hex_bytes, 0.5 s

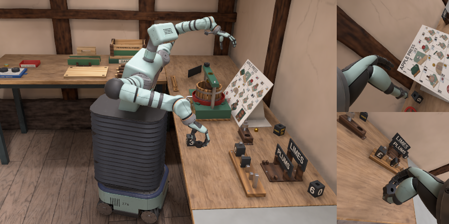R 164 790 1209, 0 100 -1, 96 0 -29, 29, tips 13 18 104, 18 58 105, 3 60 106. L 403 577 2021, 30 94 -16, -84 34 42, 71, tips 13 3 105, 18 -81 105, 3 -81 105. Base. Camera 1689, 1 47 88, 100 -3 0

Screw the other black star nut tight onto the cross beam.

D5A7E15277FE8063C3D568008008008008008008008008008008008008008008001C8800800800800800800800800800800800800
